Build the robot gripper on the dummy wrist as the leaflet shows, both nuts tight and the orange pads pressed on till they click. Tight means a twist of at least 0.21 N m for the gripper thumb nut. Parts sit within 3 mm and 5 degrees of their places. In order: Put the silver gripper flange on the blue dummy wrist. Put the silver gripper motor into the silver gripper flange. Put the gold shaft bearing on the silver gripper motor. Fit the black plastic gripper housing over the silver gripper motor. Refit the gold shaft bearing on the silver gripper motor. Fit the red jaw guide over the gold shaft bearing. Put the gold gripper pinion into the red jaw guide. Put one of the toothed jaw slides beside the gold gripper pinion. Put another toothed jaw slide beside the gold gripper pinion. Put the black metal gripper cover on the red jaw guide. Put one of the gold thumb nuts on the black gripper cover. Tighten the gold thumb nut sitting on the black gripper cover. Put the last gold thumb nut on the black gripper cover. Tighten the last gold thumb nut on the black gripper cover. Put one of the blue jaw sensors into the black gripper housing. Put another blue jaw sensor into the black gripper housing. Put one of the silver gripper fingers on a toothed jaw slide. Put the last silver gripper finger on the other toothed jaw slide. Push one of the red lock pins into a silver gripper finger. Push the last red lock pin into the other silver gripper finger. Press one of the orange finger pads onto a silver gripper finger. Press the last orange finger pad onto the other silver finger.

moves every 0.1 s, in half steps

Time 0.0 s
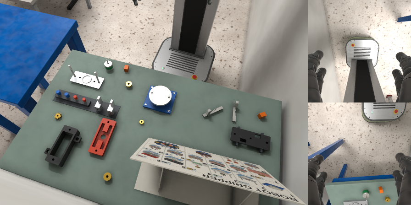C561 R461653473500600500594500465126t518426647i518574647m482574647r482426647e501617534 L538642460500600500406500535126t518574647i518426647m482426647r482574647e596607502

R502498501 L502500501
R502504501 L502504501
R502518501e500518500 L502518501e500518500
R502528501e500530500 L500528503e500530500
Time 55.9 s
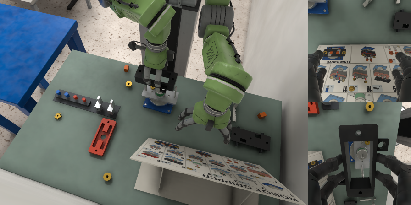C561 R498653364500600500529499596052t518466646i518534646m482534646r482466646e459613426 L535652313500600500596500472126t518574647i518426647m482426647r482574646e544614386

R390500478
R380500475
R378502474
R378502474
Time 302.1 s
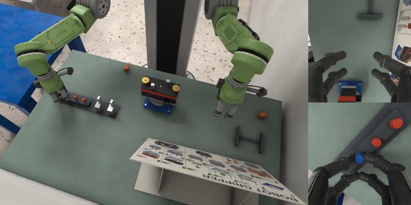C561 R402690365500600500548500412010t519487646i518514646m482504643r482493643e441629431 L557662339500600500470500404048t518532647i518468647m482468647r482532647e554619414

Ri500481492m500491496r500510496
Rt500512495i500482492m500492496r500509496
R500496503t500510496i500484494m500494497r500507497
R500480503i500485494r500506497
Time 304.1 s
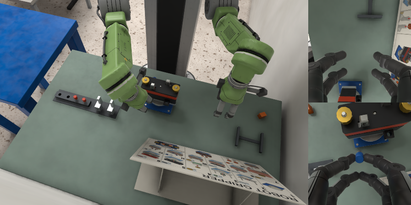C561 R488668345513595530591500458011t519487646i518514646m482505643r482492644e468611403 L557662339500600500470500404048t518532647i518468647m482468647r482532647e554619414

R609498506509478495500t500510496
R582498506506484495500i500486494m500495498r500506498
R553498503504490495500
R523498503
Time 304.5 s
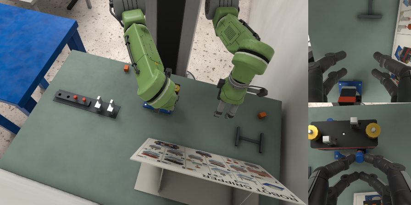C561 R507668346511592538596501471011t519487646i518514646m482505643r482492644e478603397 L557663339500600500470500404048t518532647i518468647m482468647r482532647e554619414

Rt500509496i500487495m500496498r500505498
Rr500504498
Ri500488495
hold
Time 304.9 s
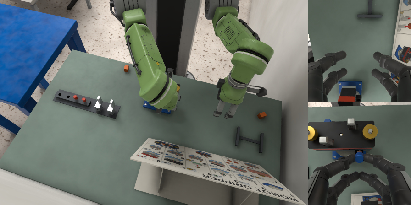C561 R507668346512592537596500471011t519487646i518514646m482505643r482492644e478603397 L557662339500600500470500404048t518532647i518468647m482468647r482532647e554619414

hold
hold
Ri500486495r500505498
R496496505
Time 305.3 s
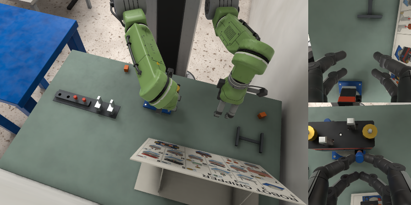C561 R507668346512592537596500471011t519487646i518514647m482505643r482492644e478603397 L557662339500600500470500404048t518532647i518468647m482468647r482532647e554619414

hold
hold
hold
hold
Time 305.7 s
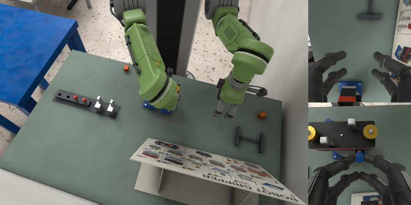C561 R507668346512592537596500471011t519487646i518514647m482505643r482492644e478603397 L557662339500600500470500404048t518532647i518468647m482468647r482532647e554619414

R498504503
R498508503501500498500
R498508503
R498508503
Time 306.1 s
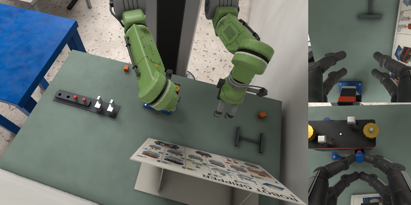C561 R507670346512592538596499471011t519487646i518514647m482505643r482492644e478603396 L557662339500600500470500404048t518532647i518468647m482468647r482532647e554619414

R498510503502500501500
R499510504503500500500
R500508503
R499508502501500498500
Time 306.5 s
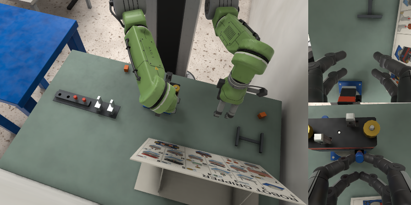C561 R507672346512591540596500471011t519487646i518514647m482505643r482492644e478601395 L557662339500600500470500404048t518532647i518468647m482468647r482532647e554619414

R498510503
R498508503
R498508503
R499504504
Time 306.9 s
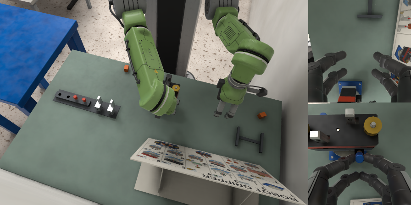C561 R507675346513591540596500471011t519487646i518514647m482505643r482492644e479599393 L557662339500600500470500404048t518532647i518468647m482468647r482532647e554619414

R499502504497500500500
R499500504488500503500
R499496504477500507500
R500494510471500511500
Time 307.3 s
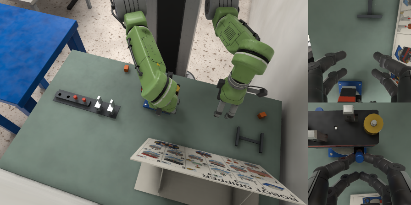C561 R507675346509595529596499471011t519487646i518514647m482505643r482492644e478607400 L557662339500600500470500404048t518532647i518468647m482468647r482532647e554619414

R500492513470500509500
R501494511470500509500
R501494511470500509500
R501494511471500511500
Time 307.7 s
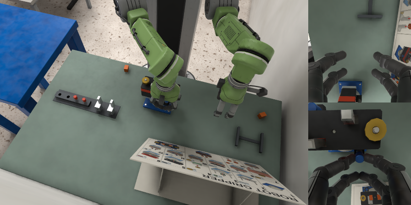C561 R508673347503600506596499471011t519487646i518514647m482505643r482492644e478619413 L557662339500600500470500404048t518532647i518468647m482468647r482532647e554619414

R501496511473500509500
R501500511479500507500
R501502508489500504500
R501504506496500502500
